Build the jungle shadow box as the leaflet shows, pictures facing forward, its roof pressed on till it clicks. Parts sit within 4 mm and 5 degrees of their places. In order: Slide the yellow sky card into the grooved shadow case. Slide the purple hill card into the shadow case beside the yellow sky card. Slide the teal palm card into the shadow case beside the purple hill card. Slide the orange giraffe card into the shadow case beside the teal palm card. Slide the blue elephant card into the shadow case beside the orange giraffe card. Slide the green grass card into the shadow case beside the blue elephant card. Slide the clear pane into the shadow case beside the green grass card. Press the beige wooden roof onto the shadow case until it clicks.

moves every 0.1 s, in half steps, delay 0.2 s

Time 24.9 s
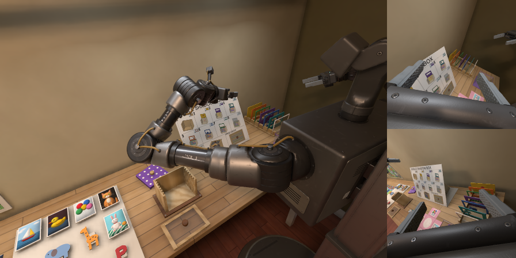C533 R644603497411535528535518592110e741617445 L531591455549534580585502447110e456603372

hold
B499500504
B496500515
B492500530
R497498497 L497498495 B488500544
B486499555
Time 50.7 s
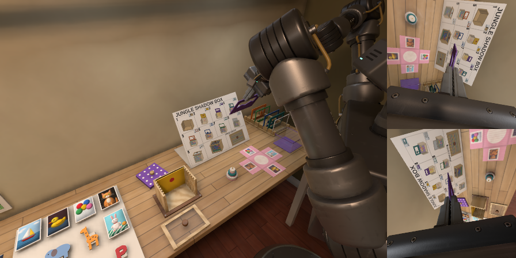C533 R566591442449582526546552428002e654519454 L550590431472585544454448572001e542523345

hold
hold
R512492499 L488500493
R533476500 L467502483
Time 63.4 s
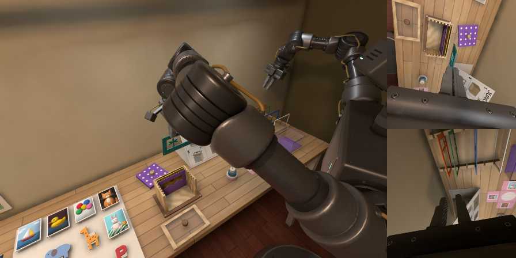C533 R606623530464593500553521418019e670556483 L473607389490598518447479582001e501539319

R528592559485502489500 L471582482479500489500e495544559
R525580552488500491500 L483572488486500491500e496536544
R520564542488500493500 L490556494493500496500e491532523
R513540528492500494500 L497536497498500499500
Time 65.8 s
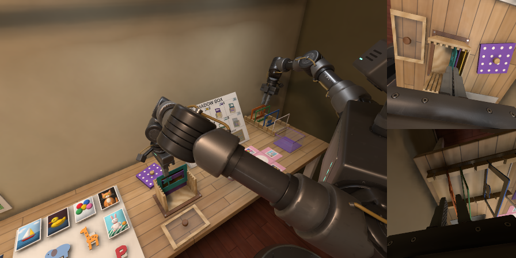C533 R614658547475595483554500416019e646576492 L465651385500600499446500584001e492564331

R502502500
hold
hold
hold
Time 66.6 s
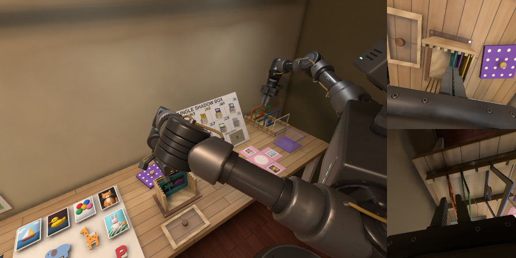C533 R614659547475595483554500416003e646576492 L465656385500600500446500584011e491567331

hold
hold
R500488498 L500488498
R500468498 L500470498502500500500
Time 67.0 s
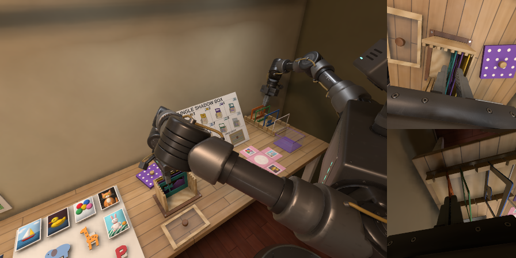C533 R614659547475595484554500416002e646576492 L465656385500600500446500584018e491567331

R500442498 L504446499
R500422498 L509428502504500501500
R497408497502500500500 L516418507509500504500
R496396491504500501500 L524414513512500507500
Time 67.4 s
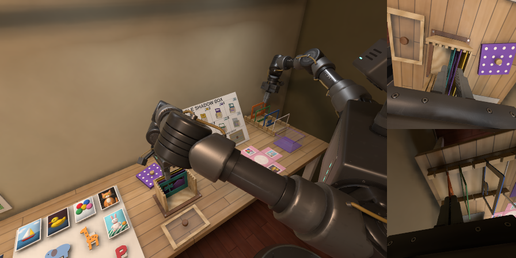C533 R614649547474595484554500416002e645570491 L465646386499600501446499584018e492561330

R491390481507500504500 L530414515512500509500
R487390470512500509500 L535412516514500509500
R482396459517500510500 L537412518514500509500
R477400448522500513500 L537414518514502509500e523448468
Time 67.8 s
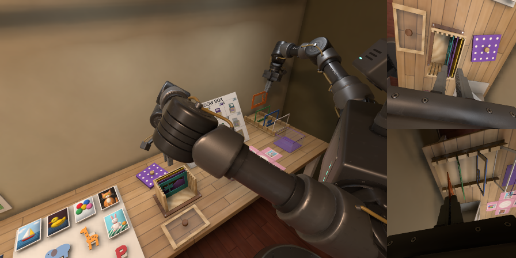C533 R612628544471595489554506416002e650556486 L471629389493599510446488583018e494551322

R472406441522500513500e602468463 L538416520514502509500
R468414434520500514500 L542418521514500509500
R464422428519500512500 L547424524514500509500
R461432421517500512500 L552430527514500509500
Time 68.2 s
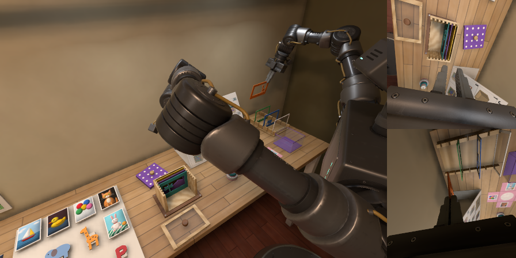C533 R607608532463593504552524418002e670548478 L479611393487597521448475582018e499541317

R458442411515498511500 L558434529514500507500
R457454405512498509500 L565438530512500507500
R456466400510500508500 L571446532512500507500
R453478398508500506500 L574454534510500506500
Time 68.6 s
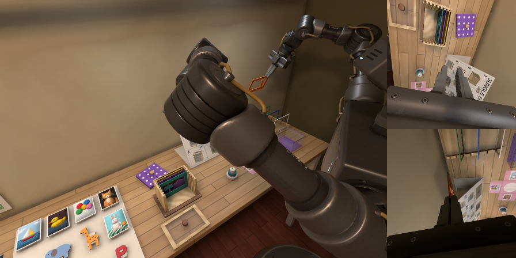C533 R599596515456589514550538422002e682547473 L490597398481594530450465579018e505534316

R453488396505500505500 L576462535509500504500e540470519
R453494396505498503500 L578470535507500504500
R452498394503498503500 L583476536507500504500
R452498394503498503500 L584480535507502503500
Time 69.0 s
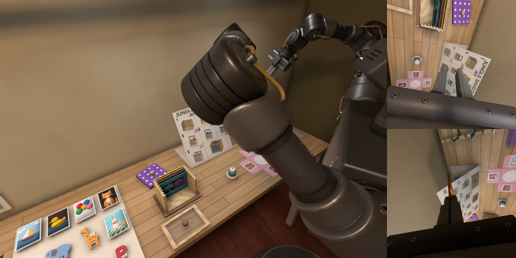C533 R589593494453586520548544424002e683543470 L506589405477591536451458576018e512528319

R450500395503500503500 L585482537505502503500
R450498395503500503500e455450476 L583484536505500503500
R452498394503498503500e447446469 L584486535505500503500
R452500394502498501500e441442460 L584484535507500503500
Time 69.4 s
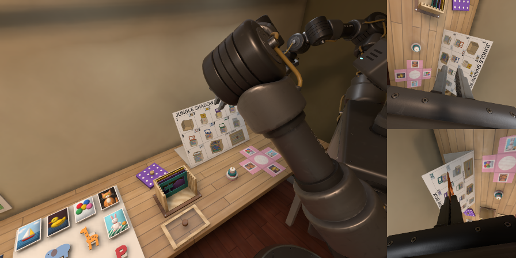C533 R580592473450584523547548426002e676534465 L524585413475589539453454575018e521524327

R453498396502498501500e434440454 L585486539507500503500
R453498398502500501500e424454467 L581488538505500503500
R458498411502500501500e424470481 L574500542505500503500
R467502430502498501500e437480484 L561518547
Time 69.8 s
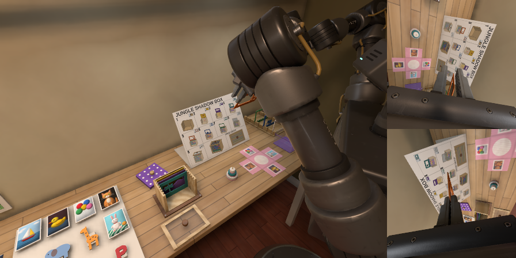C533 R570591452449582526546551427002e663522457 L541583421473586543453450573018e533521335

R477502456500498502500e459484485 L540530546502502501500
R489500480 L517534535
L503526522
R500500498 L500514508502500500500
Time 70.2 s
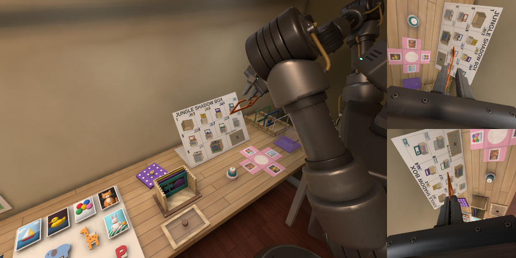C533 R566591442448581526546553428002e654519454 L550587429472585544455448572018e540524344

hold
hold
hold
L499504502
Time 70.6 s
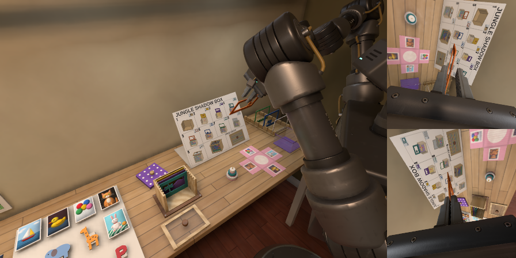C533 R566591442448581526546552428002e654519454 L550589430472585545454447572018e540525346

L499506502
hold
hold
hold
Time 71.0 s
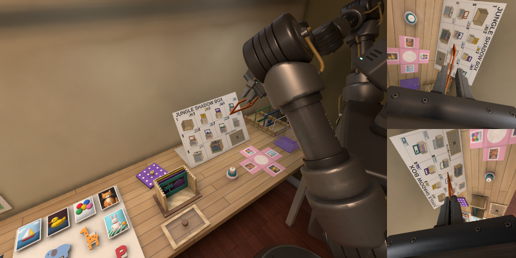C533 R566592442448581526546552428002e654519454 L550590431472585545454447572018e539525346

L500500498500500500482
hold
hold
L500500500
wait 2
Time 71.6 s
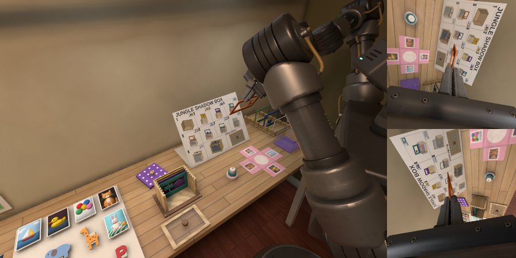C533 R565592442448581526546552428002e654519454 L549590431472585545454447572001e539525346

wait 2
R500500498500500500517
hold
L500500500
hold
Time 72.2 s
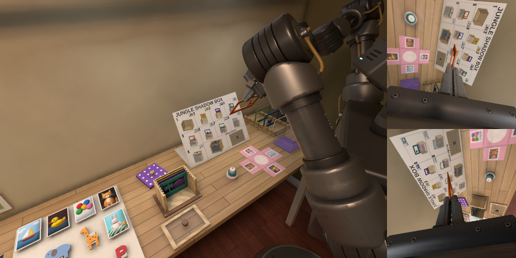C533 R565592442448581526546552428018e654519454 L549590431472585545454447572001e539525346

R511490502 L490500494
R530476503 L474500484498498499500
R551470517 L452502470
R565478538498500499500 L435502460495500497500
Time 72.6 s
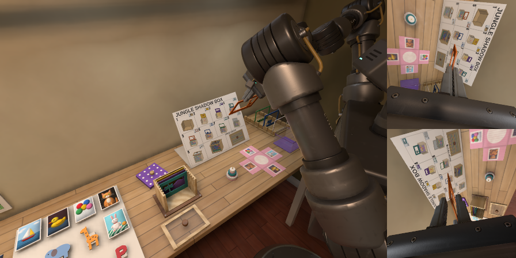C533 R568589442448581526546552428019e657519454 L547590430472585544454448572001e537525345

R568494562497502495500 L424502456495500497500e443500452
R563512582495502495500 L417502454495500497500e444502445
R557524591495500495500 L417504452495500497500e444506445
R555528594493500496500 L415502452495500497500e446510447
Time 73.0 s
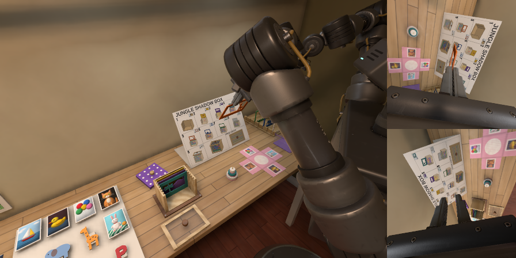C533 R581587453449583524546550427019e674529461 L533591421474587542453451573001e526525336

R555526592495500495500 L414502450495500497500e451510448
R557526591495500495500e556560520 L416502450495500497500e455510449
R557528591495502495500e556542501 L416502448493500497500
R556532589495502495500e549536497 L416502450495500497500
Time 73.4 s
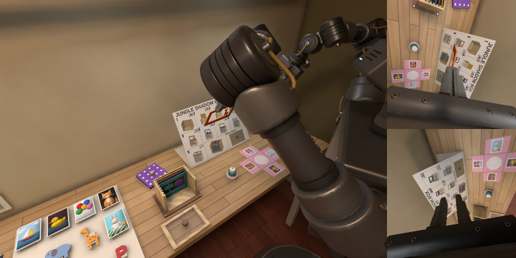C533 R592593472452585520548545425019e686545469 L515591411476589539452454575001e515528324

R556538588492500494500e538532497 L416506450495500497500
R554544588492500492500e530524495 L417510452493498496500
R551552585490502492500e521524501 L417514454490498494500
R552560580490502492500e511516502 L419522453490500494500
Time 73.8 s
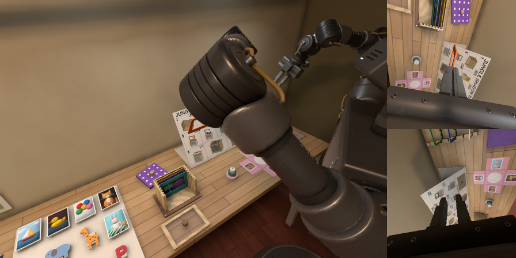C533 R603601490455588514550538422019e695552469 L498593401478591535451459577001e508531315

R550568572489502490500e504516507 L421532455488500493500
R549574569487502489500 L425544454484500492500
R544580564485500489500 L431552459481500490500
R541586560485500489500 L438564463479500489500
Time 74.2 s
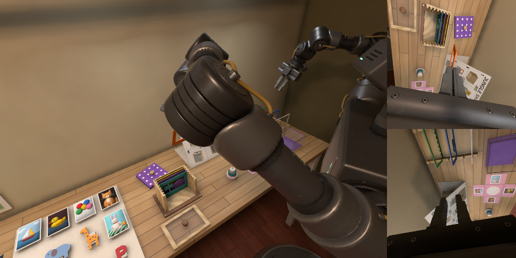C533 R613614504460592506552528419019e696557471 L482599391484595527449469580001e503535311

R540590554485500489500 L447574469476498485500
R538592548485502487500 L457582473476498485500
R535590545485502487500 L464582478478500487500
R535588543485500489500 L471582482481500488500
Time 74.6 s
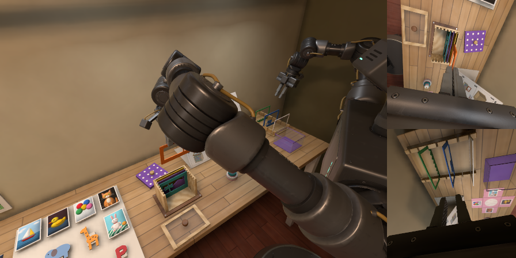C533 R622632516468594495554514417019e691561476 L471613385493599511446487583001e499542319

R530574538486500491500 L481572488486500491500
R526560531488500493500 L490558492490500494500
R515536519495500495500 L497536497
R508516506
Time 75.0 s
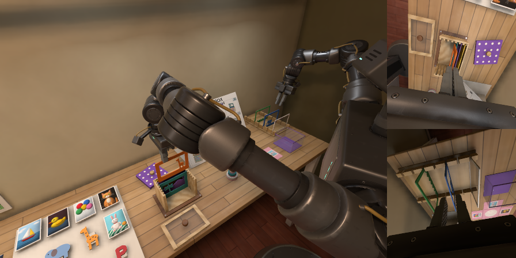C533 R628648524474595485554501416019e681564482 L466628382500600500446500584001e496551327

hold
L501498498
L500500500
hold
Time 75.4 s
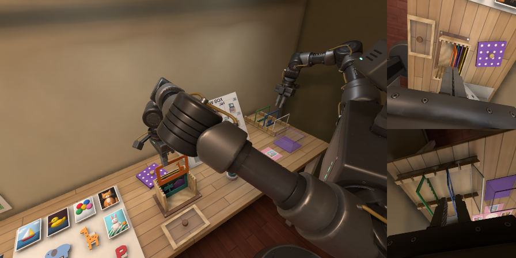C533 R629650524475596485554501416019e680565483 L467630382500600500446500584001e496552327

hold
R500498500
R500500500
hold
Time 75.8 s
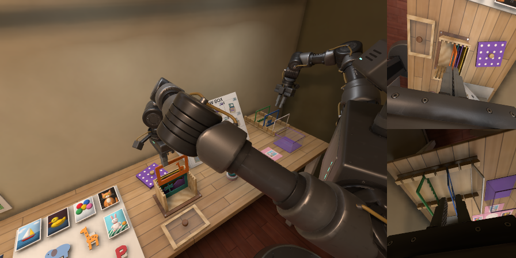C533 R629650525475596485554501416019e680565483 L466630382500600500446500584001e496552327

hold
hold
R500498500
R500500500 L500502500
R500506500 L500512500
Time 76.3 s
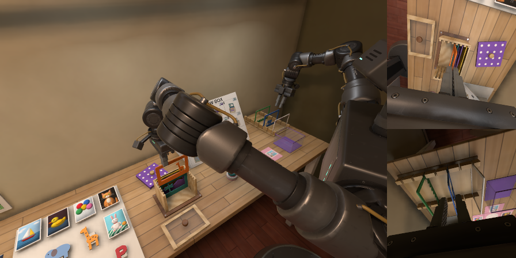C533 R629650525475596485554501416019e679565483 L466630382500600500446500584001e496552327

R500516500 L500526502499498502500
R500522500498500499500 L499544502e490518500
R500524500 L499558502e485526499
R500524500 L498576500e479542499
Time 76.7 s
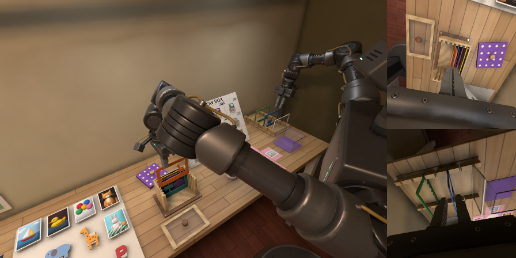C533 R629654525475596484554500416019e679566484 L466637382499600499445500584001e495555327

R500524498 L500586498e477550497
R500520498 L501580498e481546498
R500514498 L502562500
R500508500 L500536500
